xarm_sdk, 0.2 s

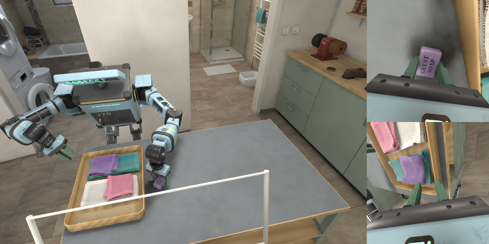R 508 -147 126, 2 53 -85, 6 -85 -53, 33. L 658 299 17, -1 1 -100, -56 -83 0, 44. Base. Camera 1361 363 910, -80 8 -60, 13 99 -4
right.set_servo_cartesian([507.8, -146.6, 125.5, -148.1, -3.0, 2.3])
right.set_gripper_position(256)
left.set_servo_cartesian([657.7, 298.8, 17.1, -179.9, 0.5, -34.3])
left.set_gripper_position(343)
base.move(0.0, 0.0, 0.0)

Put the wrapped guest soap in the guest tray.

left.set_servo_cartesian([656.8, 298.2, 33.6, -179.9, 0.4, -33.5])
left.set_gripper_position(314)
